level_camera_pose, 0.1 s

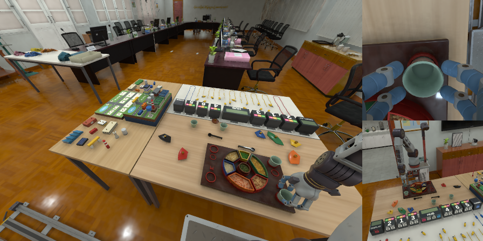R 471 601 171, 0 100 0, -33 -1 -94, 46, tips 19 -31 147, 18 31 147, -18 31 147, -18 -31 147. Base. Head 15 42. Camera 674, 0 67 74, 100 0 0
R618650293500600500467499406046t500500500i500500500m500500500r500500500 B500500500 E500500

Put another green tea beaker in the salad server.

R617645294500600500470500405055t499495500i500505500m500505500r500495500
